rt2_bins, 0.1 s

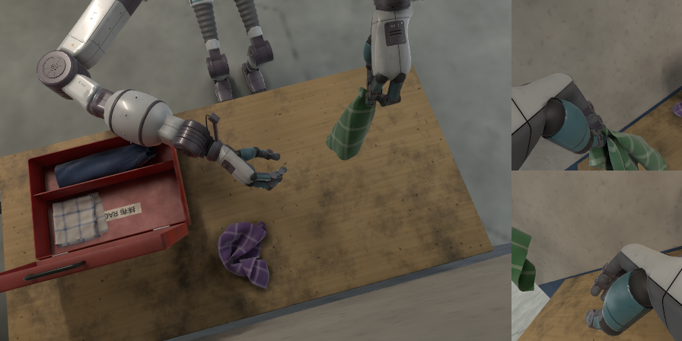R 849 -62 978, 5 90 -43, 100 -1 9, 26, tips 22 35 154, 30 81 155, 6 81 154. L 873 133 1313, 21 -3 -98, -96 17 -22, 0, tips 21 -47 154, 30 -64 155, 5 -62 154. Base. Camera 1165 -187 2020, -29 6 -96, 30 95 -4

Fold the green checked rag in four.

0 128 128 128 128 128 128 199 128 128 128 128 128 128 128 128 128 128 128 128 128 128 128 255 128 128 128 128 128 128 128 128 128 128 128 128
